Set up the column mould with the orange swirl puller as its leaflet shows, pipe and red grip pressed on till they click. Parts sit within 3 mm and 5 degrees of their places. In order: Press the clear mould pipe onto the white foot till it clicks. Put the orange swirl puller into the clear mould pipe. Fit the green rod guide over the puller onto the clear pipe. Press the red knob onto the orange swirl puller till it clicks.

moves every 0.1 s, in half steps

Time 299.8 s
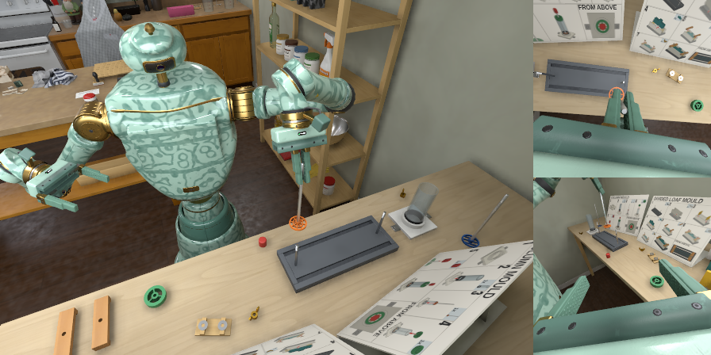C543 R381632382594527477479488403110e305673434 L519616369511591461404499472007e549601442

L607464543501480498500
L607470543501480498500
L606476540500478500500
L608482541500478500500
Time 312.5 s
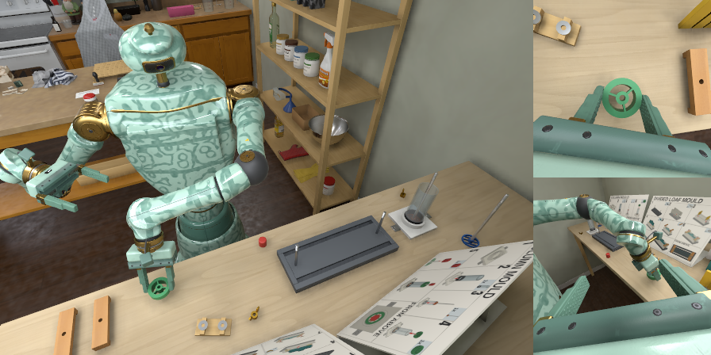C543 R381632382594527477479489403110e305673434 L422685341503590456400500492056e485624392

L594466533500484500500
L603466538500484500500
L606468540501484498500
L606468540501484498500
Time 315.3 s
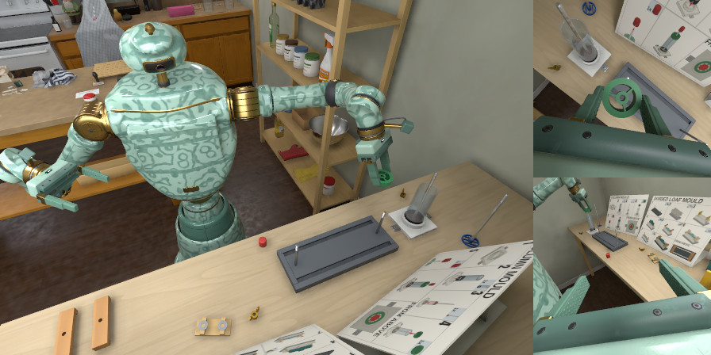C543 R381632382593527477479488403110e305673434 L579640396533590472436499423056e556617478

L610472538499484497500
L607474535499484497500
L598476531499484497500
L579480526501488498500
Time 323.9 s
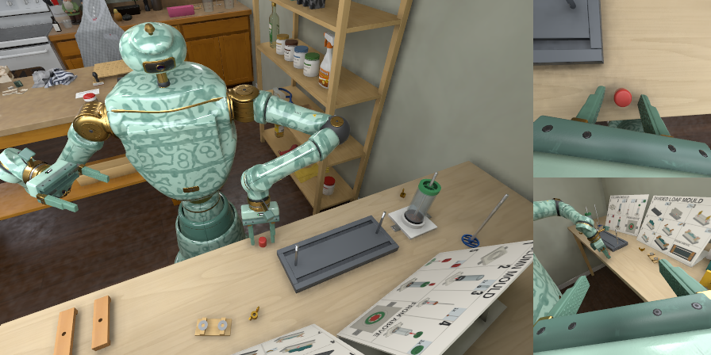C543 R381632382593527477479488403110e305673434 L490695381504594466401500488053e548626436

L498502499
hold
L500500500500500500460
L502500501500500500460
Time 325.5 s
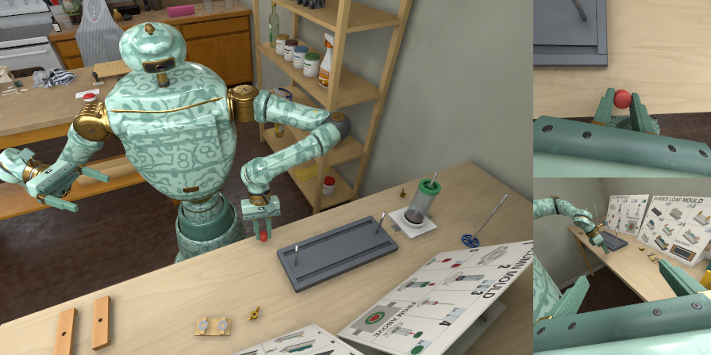C543 R381632382594527477479488403110e305673434 L491686381505594466401500484025e549623437

L555420509500474500500
L579430513500468500500
L592442515500468500500
L601450516500470500500
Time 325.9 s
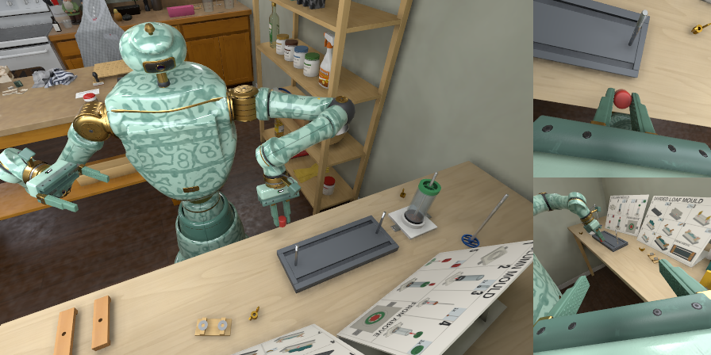C543 R381632382594527477479488403110e305673434 L508672384512594468407499463025e554618449

L603456516501472498500
L603458516501472498500
L602460518501474498500
L604460519500476500500
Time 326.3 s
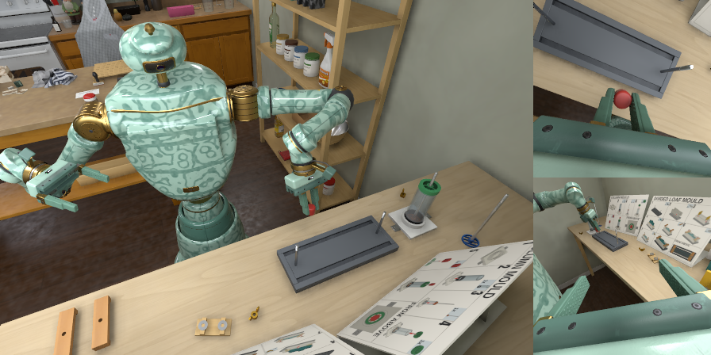C543 R381632382594527477479489403110e305673434 L530663387518594471416500446025e556616464

L606460520500478500500
L604460521499480497500
L604460521499480497500
L601460519501480498500
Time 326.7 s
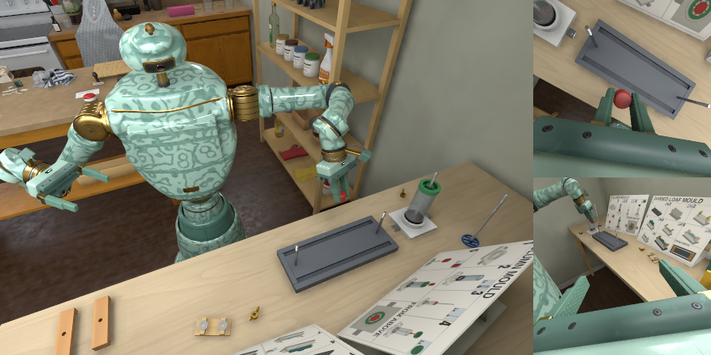C543 R381632382594527477479488403110e305673434 L549656391522594473423499436025e556617474

L601462519500480500500
L603462520500480500500
L604460521499480497500
L604460521499482497500
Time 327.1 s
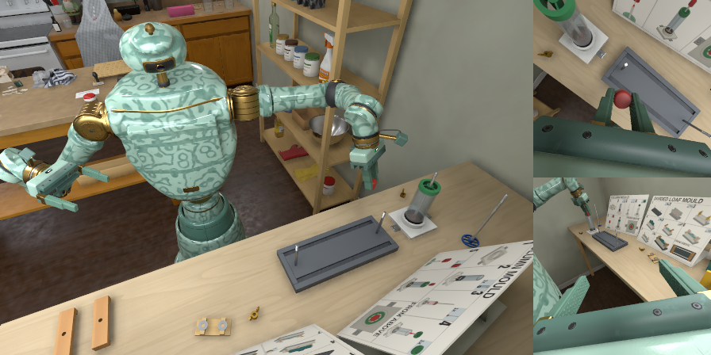C543 R381632382593527477479488403110e305673434 L573647396525594477435499424025e556617477

L603462520499482497500
L603462520501482498500
L603462520501482498500
L601464519499482497500
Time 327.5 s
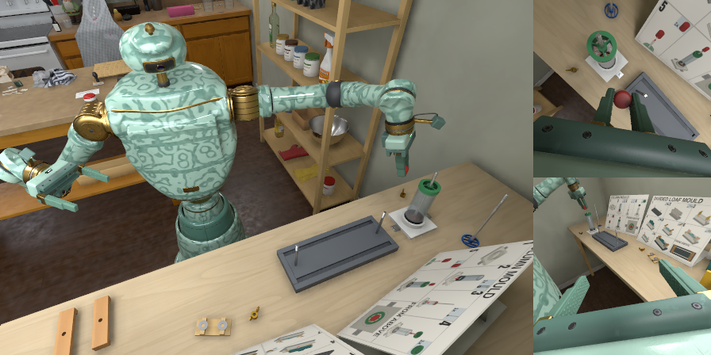C543 R381632382593527477479488403110e305673434 L595639400527594481445499417025e556615474

L589470516499484497500e500484468
Re499496504 L574478513499486497500e499480470
L554486510501490496500
L535492505501494496500
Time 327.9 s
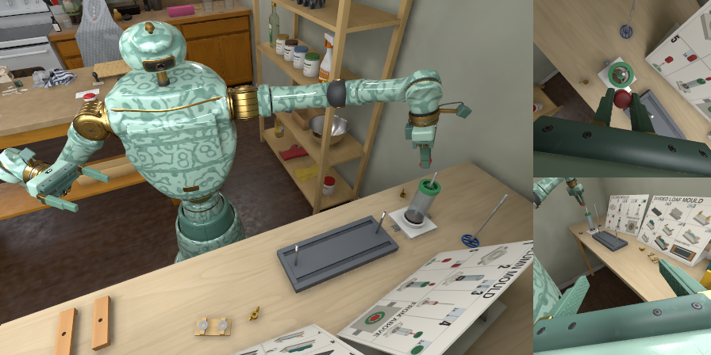C543 R381632382593527477479488403110e305673434 L608635403530594483452500412025e556612468

hold
L506498499
L502498501500500500500
hold
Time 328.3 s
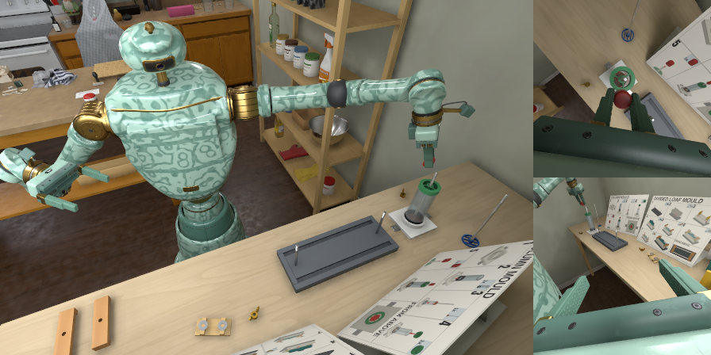C543 R381632382593527477479488403110e305673434 L610635403530594484453500412025e556612467

hold
L513502492
L526506484
L528508481
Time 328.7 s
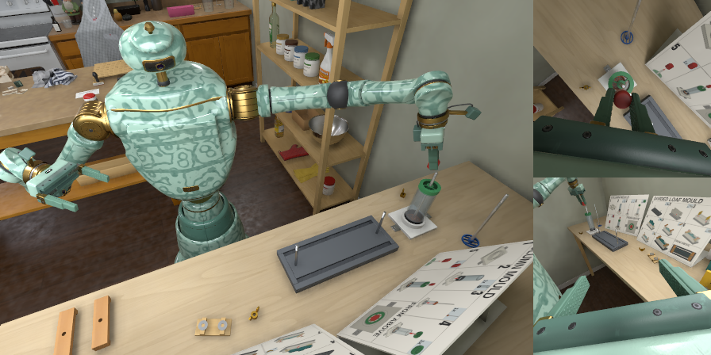C543 R381632382593527477479488403110e305673434 L613636401530594484453500412025e556611464

L526506484
L516506491
L505510496
L500512500
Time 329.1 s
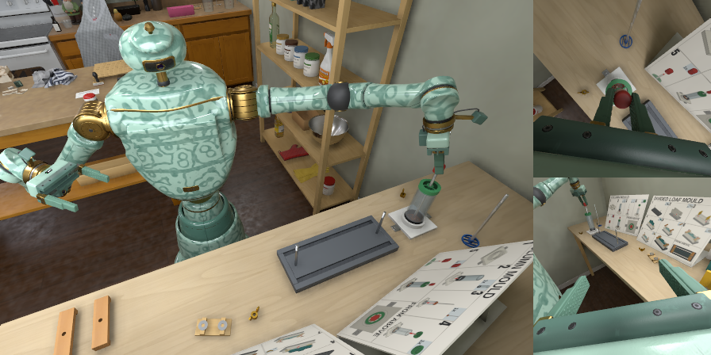C543 R381632382593527477479488403110e305673434 L616638399530594484453500412025e555610460

L500512500
L500512500
L499514502
L499514502
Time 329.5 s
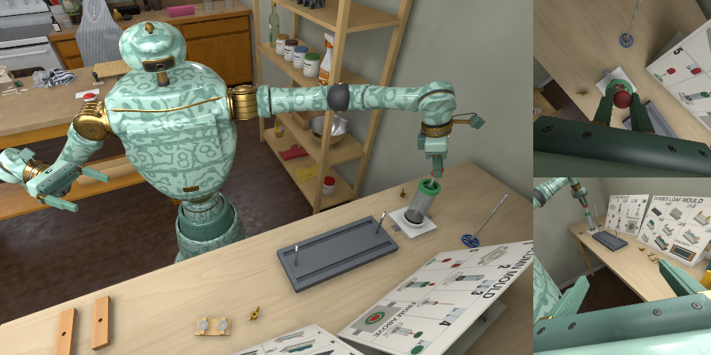C543 R381632382593527477479488403110e305673434 L616641399530594484453500412025e556611461

L500514500
L500514500
L501518503
L503522502
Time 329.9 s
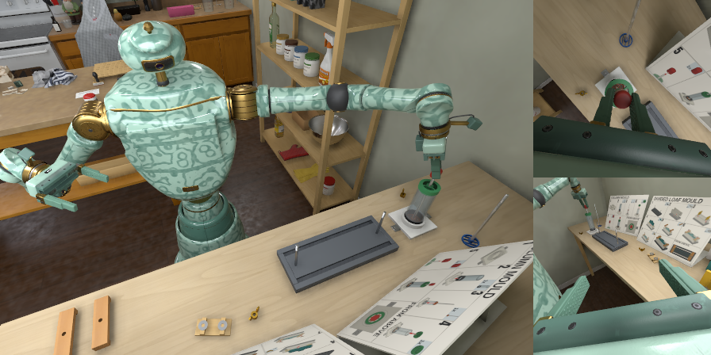C543 R381632382594527477479488403110e305673434 L616642399531593483453500412025e556612462

L504524501
L503524499
hold
L503514502
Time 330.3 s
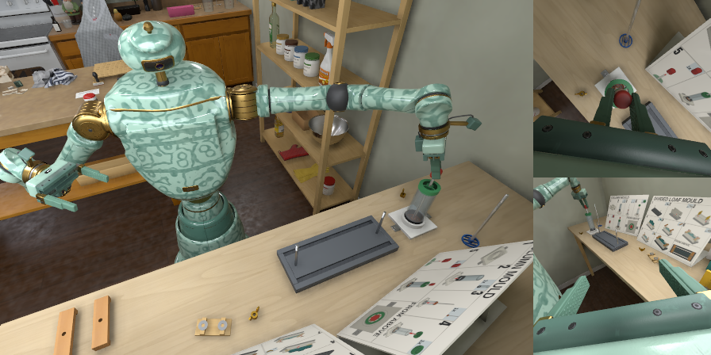C543 R381632382594527477479488403110e305673434 L616642399531593483453500412025e556612462

L503504502
L503492499
L502482501
L499480502
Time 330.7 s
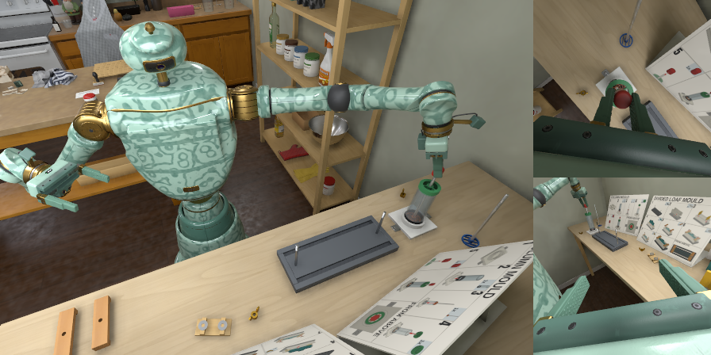C543 R381632382593527477479488403110e305673434 L616640399530594484453500412025e556612461

L497486501
L500492500
hold
hold
hold
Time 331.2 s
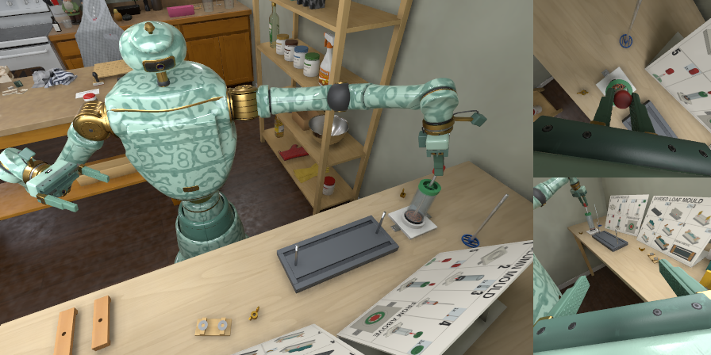C543 R381632382593527477479488403110e305673434 L616639399530594484453500412025e555611460

L499508502
L499516502
L499518502
L499516502
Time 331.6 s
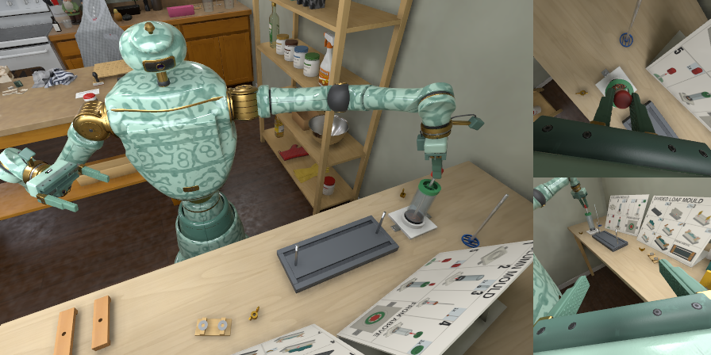C543 R381632382593527477479488403110e305673434 L616642399530594484453500412025e556612461

hold
L501506503500500500523
hold
hold
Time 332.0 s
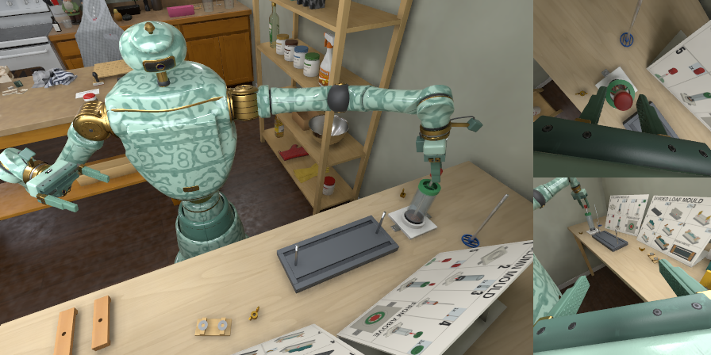C543 R381632382593527477479488403110e305673434 L616643399530594484453500412048e556612462

hold
L497494501500500500503
L496480502
L491462506500500500508
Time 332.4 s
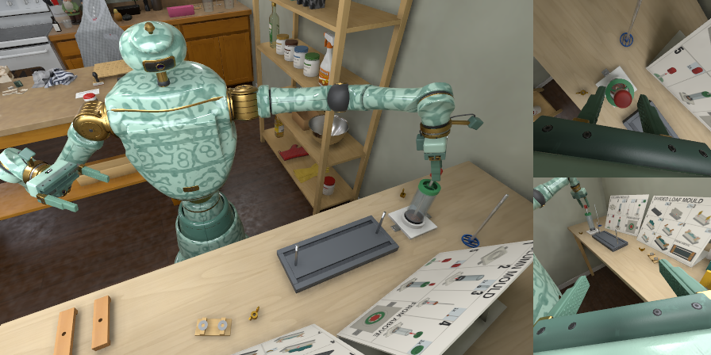C543 R381632382593527477479488403110e305673434 L616641399530594484453500412059e556612462

L479436512
L469418517500500500507
L461420521
L461434521
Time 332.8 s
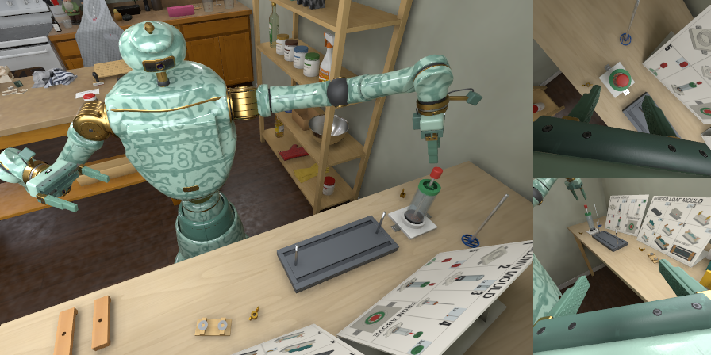C543 R381632382593527477479488403110e305673434 L609625403531594483453499412066e556609463

L467454519
L476472513
L488486506
L496496502502500501503
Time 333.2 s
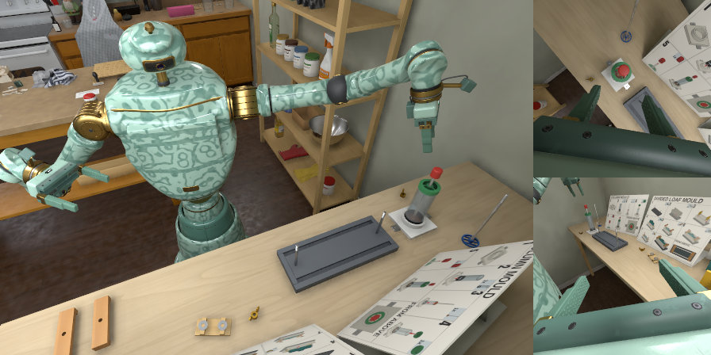C543 R381632382593527477479488403110e305673434 L605620405530594483453500412066e556607466

hold
hold
hold
hold
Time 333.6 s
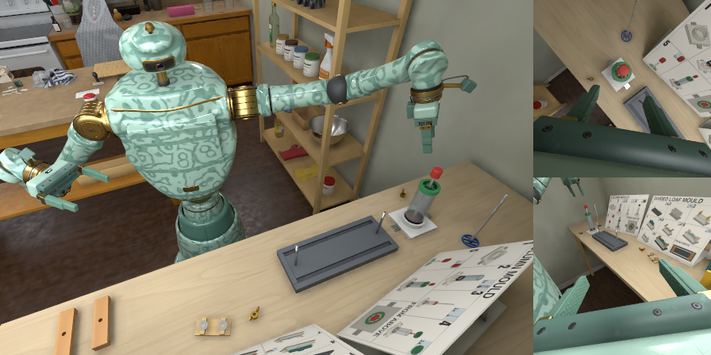C543 R381632382593527477479488403110e305673434 L605620405530594484453500412069e555607465

hold
hold
hold
hold
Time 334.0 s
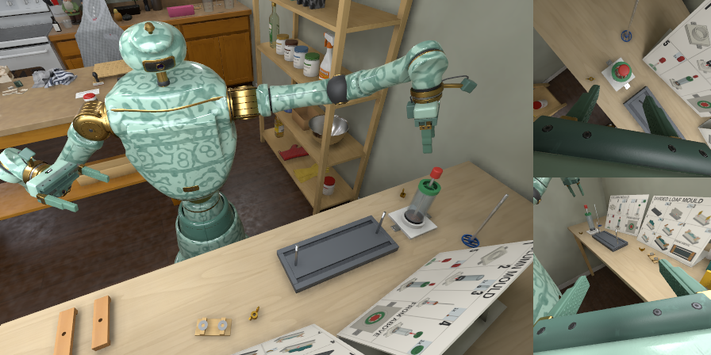C543 R381632382593527477479488403110e305673434 L605620405530594484453500412069e556607465

done
